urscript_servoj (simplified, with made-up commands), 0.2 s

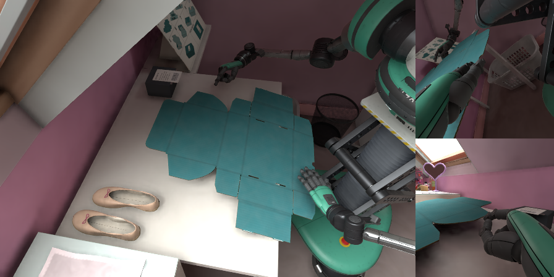R joints -4 33 45 58 117 -77 -67, 367 -545 738, 49 61 -62, 84 -13 53, 0, tips 33 79 95, 29 110 122, 5 40 64, -10 38 59, -22 38 54. L joints 25 44 -65 99 101 -40 -98, 287 11 628, 7 -38 -92, 29 89 -35, 30, tips 56 -104 74, 27 -144 97, 4 -155 101, -18 -146 96, -40 -123 85. Torso joints 217. Base. Camera 790 270 1539, -23 -57 -78, -92 40 -2
right: servoj([-0.0772, 0.5788, 0.7809, 1.0137, 2.0377, -1.3465, -1.1719])
right: rq_move(255)
right: set_thumb([0.033, 0.079, 0.095])
right: set_index([0.029, 0.110, 0.122])
right: set_middle([0.005, 0.040, 0.064])
right: set_ring([-0.010, 0.038, 0.059])
right: set_little([-0.022, 0.038, 0.054])
left: servoj([0.4432, 0.7672, -1.1347, 1.7296, 1.7667, -0.7010, -1.7159])
left: rq_move(175)
left: set_thumb([0.056, -0.104, 0.074])
left: set_index([0.027, -0.144, 0.097])
left: set_middle([0.004, -0.155, 0.101])
left: set_ring([-0.018, -0.146, 0.096])
left: set_little([-0.040, -0.123, 0.085])
set_torso([0.217])
set_base([0.000, 0.000, 0.0000])

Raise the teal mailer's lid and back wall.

right: servoj([-0.0623, 0.5539, 0.7534, 1.0486, 2.0242, -1.3232, -1.1521])
right: set_thumb([0.033, 0.078, 0.095])
right: set_index([0.029, 0.109, 0.122])
right: set_little([-0.022, 0.037, 0.055])
left: servoj([0.4026, 0.7356, -1.1060, 1.6766, 1.8037, -0.6821, -1.8517])
left: rq_move(176)
left: set_index([0.027, -0.143, 0.097])
left: set_middle([0.004, -0.153, 0.103])
left: set_ring([-0.018, -0.145, 0.098])
set_base([0.000, 0.000, 0.0002])
